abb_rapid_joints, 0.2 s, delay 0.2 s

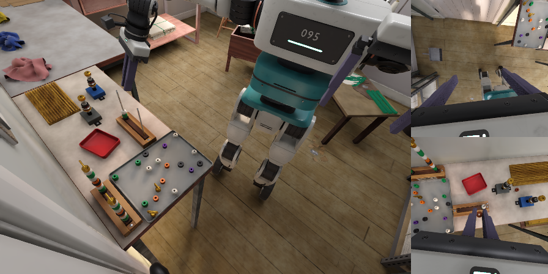R joints 86 90 -77 118 -104 85 57, 425 -475 202, 33 -18 -93, -49 -87 0, 16. L joints 131 38 -95 100 126 -104 65, 380 159 393, 0 0 -100, 0 -100 0, 128. Torso joints 394. Base. Camera 802 9 667, -56 -25 -79, -49 87 8
T_ROB_R: MoveAbsJ [85.8,90.2,-77.2,117.9,-104.1,85.4,56.8], vmax, fine, tool0;
T_ROB_R: g_MoveTo 15.8;
T_ROB_L: MoveAbsJ [131.2,37.5,-94.7,99.6,126.1,-104.2,65.4], vmax, fine, tool0;
T_ROB_L: g_MoveTo 128.0;
Set_torso [393.6];
Set_base [0.0,0.0,0.0];

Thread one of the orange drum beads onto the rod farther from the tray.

T_ROB_R: MoveAbsJ [85.0,90.8,-77.0,112.9,-104.0,83.5,51.4], vmax, fine, tool0;
T_ROB_R: g_MoveTo 12.6;
